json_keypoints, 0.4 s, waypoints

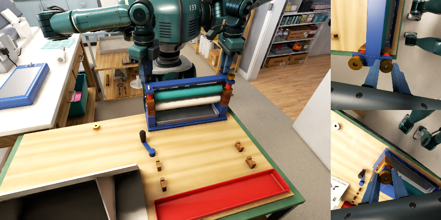R 371 -195 219, 0 -1 -100, -71 70 -1, 25. L 387 106 221, 0 1 -100, -99 14 0, 25. Base. Camera 935 -265 548, -73 18 -66, 25 97 -1
{"right": {"points": [371.4, -193.8, 339.1, 387.3, -210.9, 219.3, 355.2, -179.3, 219.0]}, "left": {"points": [387.7, 105.5, 341.2, 365.3, 109.4, 221.3, 409.6, 103.0, 221.1]}, "base": [0.0, 0.0, 0.000]}

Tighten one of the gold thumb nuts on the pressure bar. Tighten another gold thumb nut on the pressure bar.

{"right": {"points": [372.7, -195.0, 339.0, 370.1, -211.6, 219.1, 373.7, -179.3, 218.9]}, "left": {"points": [387.6, 105.4, 341.1, 379.3, 119.0, 221.1, 395.4, 91.6, 221.1]}, "base": [0.1, 0.0, 0.000]}
